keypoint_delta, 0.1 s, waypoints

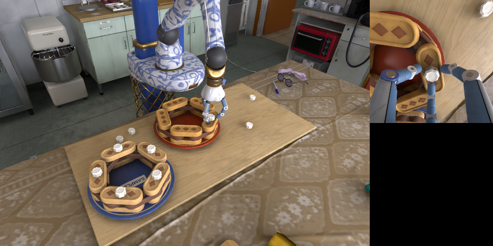R 106 596 803, -1 100 0, 48 0 -88, 44, tips 0 -30 147, 25 15 146, -26 15 147. Base. Camera 706, 0 62 78, 100 1 0

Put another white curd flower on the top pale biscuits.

R503487500497500505501501497t500500500i501501500m500500500 B500500500
